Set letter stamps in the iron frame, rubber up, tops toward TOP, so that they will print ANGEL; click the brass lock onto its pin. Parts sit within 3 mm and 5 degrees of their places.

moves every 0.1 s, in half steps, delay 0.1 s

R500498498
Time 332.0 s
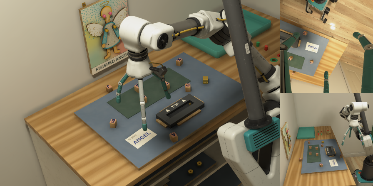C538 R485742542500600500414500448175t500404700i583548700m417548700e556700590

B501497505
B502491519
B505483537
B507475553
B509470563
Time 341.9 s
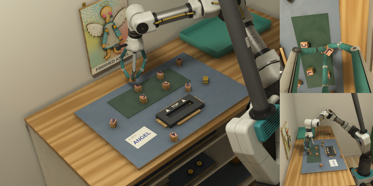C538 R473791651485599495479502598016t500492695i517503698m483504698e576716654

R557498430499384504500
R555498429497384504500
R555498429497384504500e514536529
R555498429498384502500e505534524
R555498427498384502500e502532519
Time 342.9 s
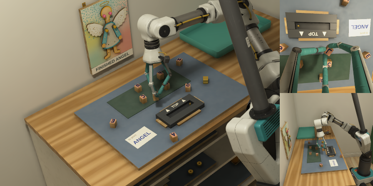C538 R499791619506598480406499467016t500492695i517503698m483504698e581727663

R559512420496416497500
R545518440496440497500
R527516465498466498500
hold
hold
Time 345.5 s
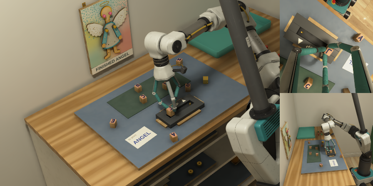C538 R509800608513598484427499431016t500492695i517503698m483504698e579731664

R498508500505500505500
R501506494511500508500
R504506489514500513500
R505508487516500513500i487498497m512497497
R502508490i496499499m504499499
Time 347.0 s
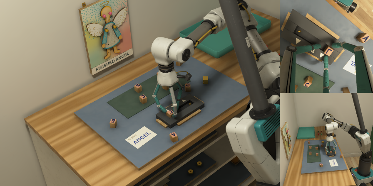C538 R509804607505600494427499431042t500473699i525513699m476513699e580729664

R491460496500504500500i500501500
R463446491502518498500e475472474
R422450484505536497500e444462454
R380466480509560496500
R354482477509578496500
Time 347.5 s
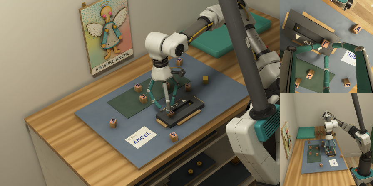C538 R498796606506600494416502445043t500472700i525514699m476514699e572723657

R344492473511590494500
R342498476509596494500e375490393
R344500477509594494500
R349500478507586493500
R371512480507570495500
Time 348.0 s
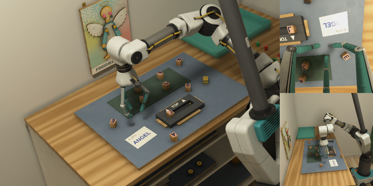C538 R465795601509600497401509509043t500472700i525514699m476514699e546721634

R405526485505550497500
R443530491502530498500
hold
R492508498
R500500498502500502500
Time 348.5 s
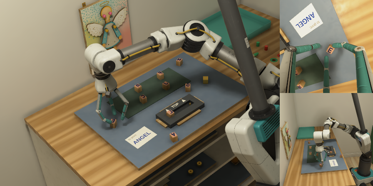C538 R452800599511599496406512532043t500472700i525514699m476514699e535728623

hold
hold
R502506500500496500500t500501500
R504516501500492500500i499500500
R504524501e497512505
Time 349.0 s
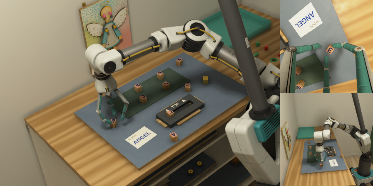C538 R452801599510599496405511530043t500473700i524514699m476514699e535728624

R504524501t500503500i498499500m502499500
R502518498t500508500i494496500m507496500
R502512498t500511500i490494500m510494500
R501506496t500503499i497498499m503498499
Rt500505498i492496498m507496498
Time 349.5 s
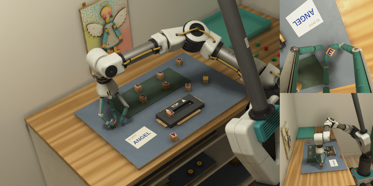C538 R453805599510599497405511529026t500483699i518509699m482510699e535729625

Rt500509496i486493495m513493495
R500498498t500512496i483492494m516491494
R500490498t500507498
R500478498i485496495m516496495
R500456498
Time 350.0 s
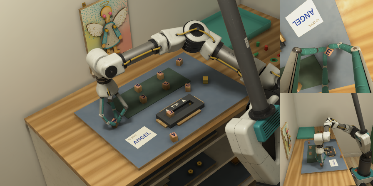C538 R453804599510599497405511529015t500493695i516504698m483504698e535729625

R503442496
R503450496
hold
hold
hold
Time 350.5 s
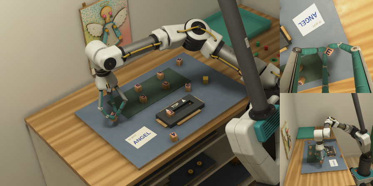C538 R453796599510599497405511528015t500493695i517504698m483504698e535726623

R520482502500492500500
R544470507498482500500e529476526
R583466515496466499500
R616474519494452499500
R642488522493436496500e594486602
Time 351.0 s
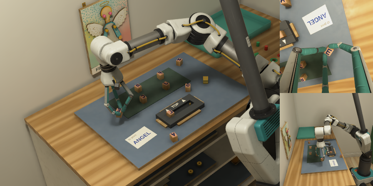C538 R464791601511599497401511513015t500493695i517504698m483504698e544721632

R651496528491424496500e601496604
R654498527489418494500i485497496e599506595
R654494525491418492500e595514586
R651498522492426490500e589518575
R640504522494436491500e587520566
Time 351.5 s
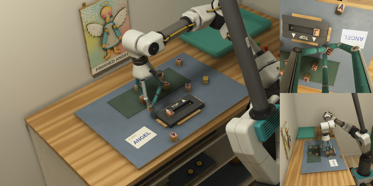C538 R496791608516599498411513457015t500493695i517504698m483504698e566721652

R613514517496452491500
R582520510499466494500
R546516503
hold
hold
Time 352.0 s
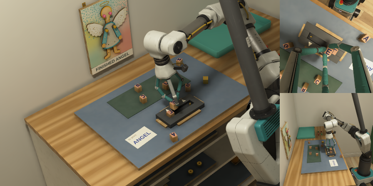C538 R513794611519598501424515437015t500493695i517504698m483504698e577723659

hold
R498500498i484498495
hold
R500500498500500498500
R500500500499500496500
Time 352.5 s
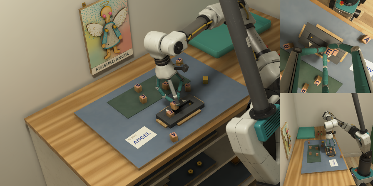C538 R513795611520598501424516437015t500493695i517505698m483504698e576724659

R500504500499500494500
R500512500
R500518498
R500520498
R500520498
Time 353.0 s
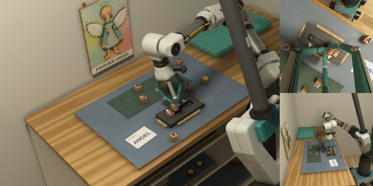C538 R514797611523597500424518437015t500493695i517505698m483504698e575725660

R501518496
R498514498
R498510500
R498508502504500503500
R500510498507500505500m515498496
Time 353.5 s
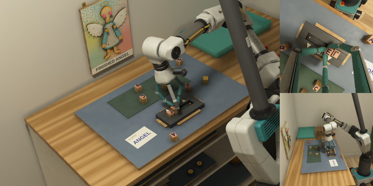C538 R513801612522597501424518437015t500493695i517504698m483504698e574727660

R504510493512500511500
R503510486516500513500m515497496e504484493
R501508486514500511500i492499498m507498498
R498504487511500508500t500499500i499500500m499500500
R496502491i501501500m499501500
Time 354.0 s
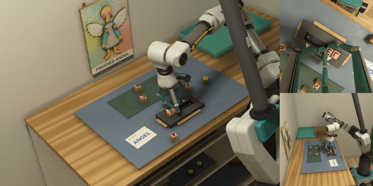C538 R513803610515598509423518438016t500493695i517504698m482504698e575724659

Rt500498500i501501500m499502500
R499498496t500498500i501502500m499502500
Rt500497500i502502500m498502500
Rt500487502i507507500m493506500
Rt500485503i506507501m495506501
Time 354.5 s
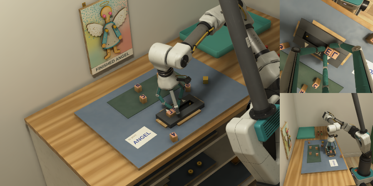C538 R513803610514598510423517439028t500486696i522508698m478508698e574724658

Rt500488503i503505501m497505501
Rt500494502i500502501m500503501
R500494498t500497501
R504474503500504500500i500501500
R509452516500510500500t500499500i500501500
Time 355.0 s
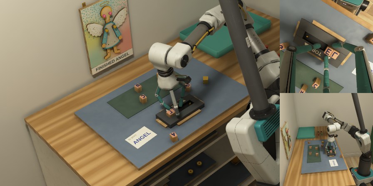C538 R513802610515598510423518439043t500473699i525514699m476514699e575723658

R528448555500526502500
R546458595499544504500e600504539
R564478627497566505500e631516549
R572488641499578506500
R572498639499578506500
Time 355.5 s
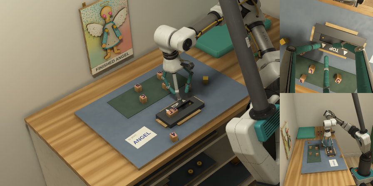C538 R522795629514599503406514468043t500472699i525514699m476514699e595724665

R567506632501572506500
R553518602501554504500e589538522
R537528569502536502500
R518524534502518500500
R506514511502508500500
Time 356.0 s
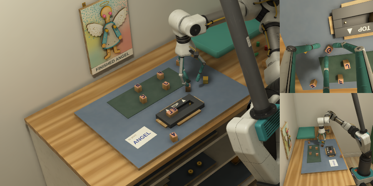C538 R532799650511599498401511505043t500472699i525514699m476514699e614731670

hold
R501498496
hold
hold
R501506496502500500500t500501500i499500500m501500500
R501514494
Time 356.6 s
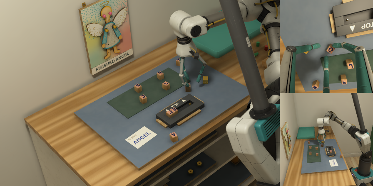C538 R532800650511599499401511506043t500472699i525514699m476514699e614731670

R501522494502502502500
R501522496t500502500i498499500m502499500
R501518496t500508500i493496500m507496500
R500512498500500500500t500511500i490494500m510494500
Rt500504499i495497499m505497499
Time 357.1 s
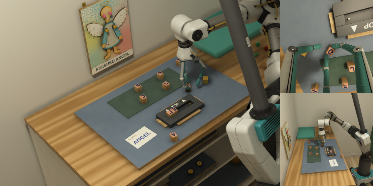C538 R532804650510600499401510507028t500481699i518511700m482510700e615734671

R500502498t500507497i489494496m510494496
Rt500510496i483491494m516492494
R501498496i483492494m516492494
R501490496
R501478496
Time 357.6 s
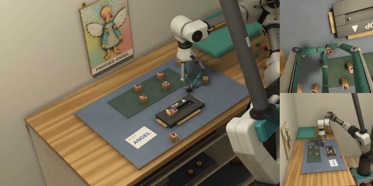C538 R533805650510599499401510507016t500492695i517504698m483503698e615734671

R500456498
R500440498i485497495
R498448498
hold
hold
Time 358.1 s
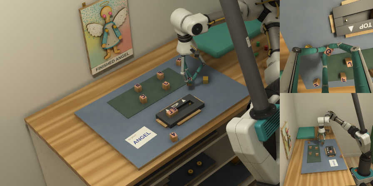C538 R533796650510600499401510507016t500492695i517504698m483503698e615731670

R500496498
hold
hold
hold
R493484482500492500500e491490496
R486472467498482498500e479480492
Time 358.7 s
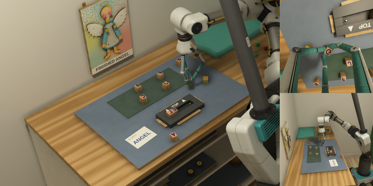C538 R533796650510599499401510507016t500492695i517504698m483503698e614730670

R472468435496464497500e453474489
R461476411493448495500e429474486
R451486388491432492500
R447492379490422490500
R447500379492424488500
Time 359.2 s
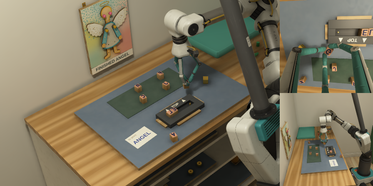C538 R526791634514599499404513474016t500492695i517504698m483503698e599724666

R451506388492434490500e389494472
R463514411495452493500
R474518436497468495500
R489514465498482498500
R495508483498492500500
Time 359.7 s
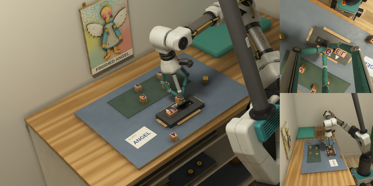C538 R518794615520598502423517438016t500492695i517504698m483503698e581723661

R499500494
hold
hold
R500506498500502500500
R500514500500504500500
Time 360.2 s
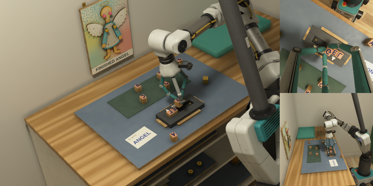C538 R517795614520598502425517437016t500492695i517504698m483503698e581723661

R500522500
R500524498
R501520496
R501516496
R498512500
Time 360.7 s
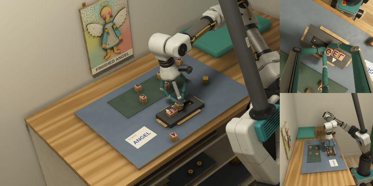C538 R518799614520598502424517438016t500492695i517504698m483503698e580726662

R498510502502500500500
R498508500505500503500
R501508494511500508500
R504508489514500511500e509486496
R505510487516500513500i488498497m511498497
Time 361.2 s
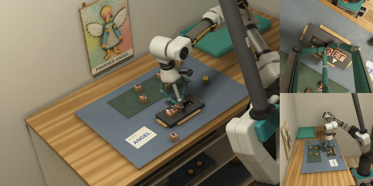C538 R517802614517598506423517438016t500492695i517503698m483503698e580725662

R500506488i496499499m504499499
R498504489507500505500t500499500i501500500m500501500
Rt500498500i501501500m499501500
R499500496t500498500i501501500m499501500
Rt500497500i502502500m498501500
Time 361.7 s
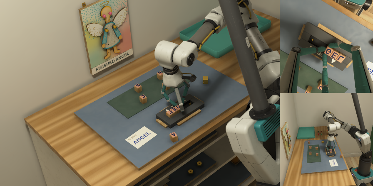C538 R517803613513599511422517439020t500490695i519504698m481504698e580723661

Rt500492501i504504500m496504500
Rt500487503i505507501m494507501
Rt500488503i504507501m496507501
Rt500492502i502505501m498505501
Rt500495501
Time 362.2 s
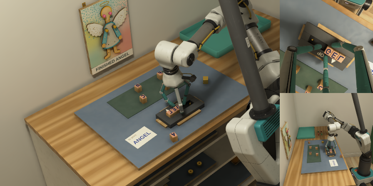C538 R517803613513599511422517439040t500475699i524512699m476512699e580723661

R500484500500502500500m500502500
R500460508500504500500i500501500
R505446538500512500500
R510450582500526500500
R514468623498540502500e575516531
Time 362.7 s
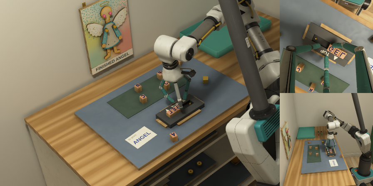C538 R517796619513599510419517444043t500472699i524514699m476514699e585722662

R517484650498552502500
R519492659499562504500
R519496661499568504500
R519498661500572502500e560534524
R519498661502572502500e549528518
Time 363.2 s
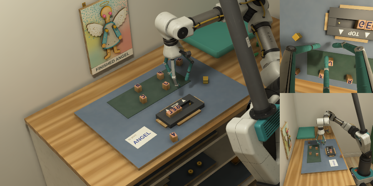C538 R521795652514599501402514484043t500472699i524514699m476514699e601729669

R521498659502572502500e540524514
R521496659504570503500e528522512
R519498657503566505500e518526512
R518502653504558503500e500522510
R517512630502546502500
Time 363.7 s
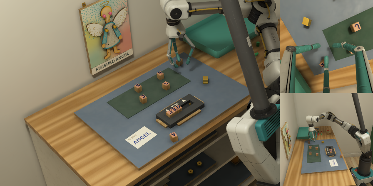C538 R524795685511599495407512534043t500472699i524514699m476514699e607733671

R513524597502532500500
R509526555504520501500
R503520525
hold
hold
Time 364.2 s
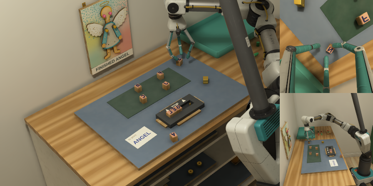C538 R526799699510599494413511548043t500472699i524514699m476514699e606736672

hold
R501508494500502502500t500502500i497498500m503498500
R502518492500504502500t500506499i491495498m508495498
R502524492t500502500i497498500m502499500
R501522494t500501501i499500501m500500501
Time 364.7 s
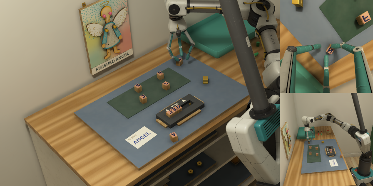C538 R526802698509599494414510549032t500476699i518510698m481511698e608737673

R501516496t500505501i498499501m502499501
R501512496t500509500i496498500
Rt500505500i495497500m504498500
Ri497499499m502499499
Rt500503498i492496497m508496497
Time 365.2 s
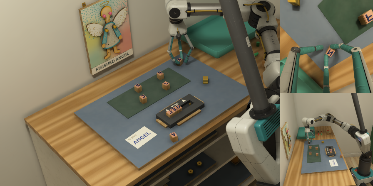C538 R526805698509599494414510550026t500483700i517509700m481510700e608739673

Rt500509496i486493494m514493495
R500490498t500511496i482491494m518491494
R500476498i483493494
R500454498e489482494
R501438496
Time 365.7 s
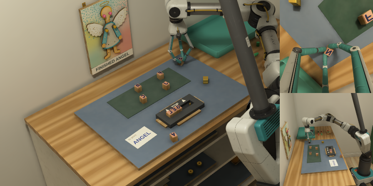C538 R526802698509599494414511549015t500493695i516503698m483505698e608738673

R501448496
R501470496i483497495
R498490498m517496495
hold
hold
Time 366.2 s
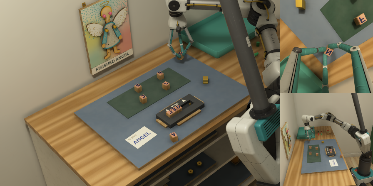C538 R526796698509599494414510550015t500493695i516503698m482505698e607735672

hold
hold
R500484480500494500500
R498472457500488500500
R496468420500474502500
R495474391499464504500e519490496
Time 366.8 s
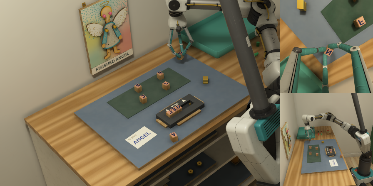C538 R526794695509599494412510546015t500493695i516503698m482505698e608733671

R494486368497450505500e519490496
R492492356495442505500e513492496
R493496352495434505500e500494498
R493496352493430505500e495492497
R493498352493428505500
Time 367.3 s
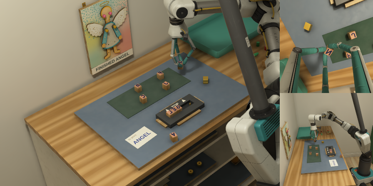C538 R524791667507600496401507508015t500493695i516503698m482505698e611731670

R491498351491430502500
R491498351491432502500
R493498352492434500500
R492500358493442503500e453484489
R494504368494450501500
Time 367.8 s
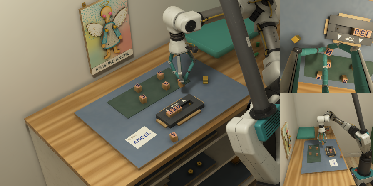C538 R523792636508600495409505459015t500493695i516503698m482505698e603728668

R495512393494464501500i483498495
R497518422496476499500
R498516457496488499500
R500508480
hold
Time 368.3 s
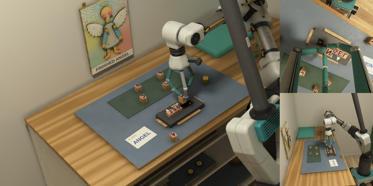C538 R522795618509599494420503440015t500493695i516503698m482505698e596726667

Rm517497495
hold
hold
R498506500500500502500
R498514502
R500522500
